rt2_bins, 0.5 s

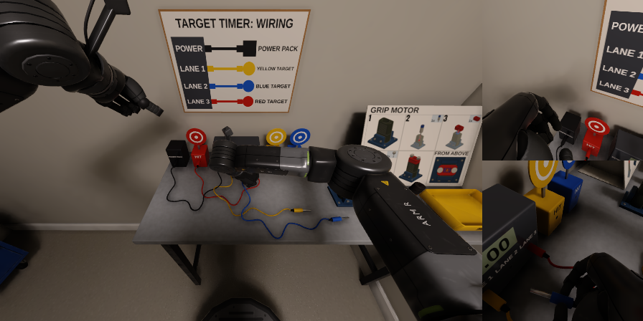R 531 -1 38, 36 27 -89, 17 -96 -22, 2, tips 18 34 106, 19 58 108, 6 45 64, -10 43 56, -22 41 52. L 488 207 331, 40 -40 -83, -71 -71 0, 14, tips 17 -26 106, 17 -68 108, 7 -44 74, -10 -40 66, -21 -39 59. Base. Head 0 38. Camera 115 1 503, 74 0 -67, 0 -100 0

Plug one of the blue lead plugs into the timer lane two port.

0 149 127 122 99 124 83 255 128 128 128 128 128 128 128 128 128 128 128 128 128 128 128 128 128 128 128 128 128 217 128 128 128 128 128 128 128 128 128 128 128 128 128 128 128 128 128 128 128 128
